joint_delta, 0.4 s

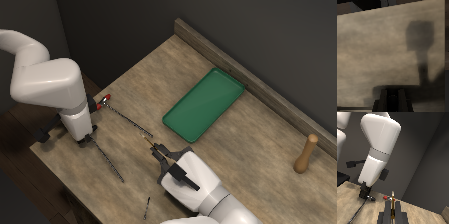R joints 0 0 -6 145 86 94 -168, 417 -114 1007, 0 100 2, 92 -1 39, 5. L joints 69 -17 -34 147 -13 48 -144, 353 125 879, 0 1 -100, 16 99 1, 15. Camera 27 -536 2136, 36 37 -85, 71 -70 0

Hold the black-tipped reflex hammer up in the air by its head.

R500500500500500500500495 L480446521435493611514485
